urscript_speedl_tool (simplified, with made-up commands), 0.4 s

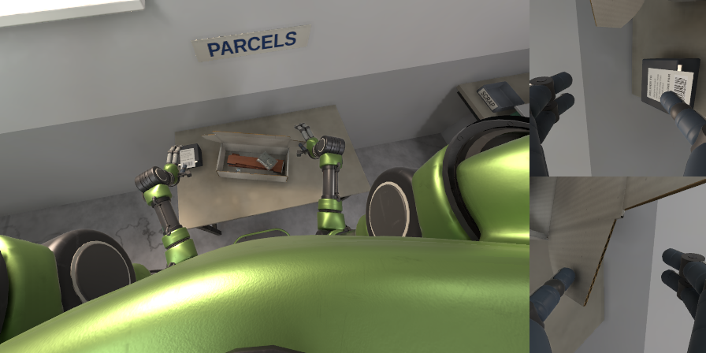R 165 776 501, -39 46 80, -20 -89 41, 88, tips 0 -53 146, 12 52 147, -12 52 146. L -371 777 390, 4 46 89, -2 89 -46, 88, tips 0 53 146, 12 -53 147, -12 -52 147. Base. Head -12 69. Camera 1814, 0 93 36, 100 0 0

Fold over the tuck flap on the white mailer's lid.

right: speedl(in_tool([0.018, -0.033, -0.057, 0.00, 0.00, 0.00]), a=5)
right: rq_move(77)
right: set_thumb([0.000, 0.001, -0.003])
right: set_index([0.000, 0.000, 0.000])
right: set_middle([0.000, 0.000, 0.000])
left: speedl(in_tool([0.033, 0.033, 0.018, -0.14, 0.20, 0.15]), a=5)
left: rq_move(76)
left: set_thumb([0.000, 0.000, 0.000])
left: set_index([0.000, 0.000, 0.000])
left: set_middle([0.000, 0.000, 0.000])
set_base([0.000, 0.000, 0.000])
set_head([0.00, 0.00])
